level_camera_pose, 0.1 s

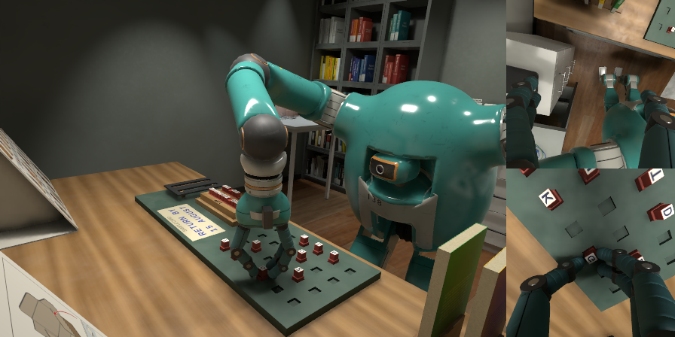R 31 334 512, 5 100 5, 99 -5 15, 15, tips 0 -17 145, 12 16 146, -12 16 146. L 471 54 484, -1 100 1, -77 -1 64, 126, tips 0 75 145, 12 -74 147, -12 -74 147. Base. Camera 376, 1 29 96, 100 -4 0
R508583378505600505599495515015t500500500i500500500m500500500 L618514371499600501423499564126t500500500i500500500m500500500 B500500500

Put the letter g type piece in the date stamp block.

R508584378505600504599495515007t500505500i500495500m500496500 L618513371
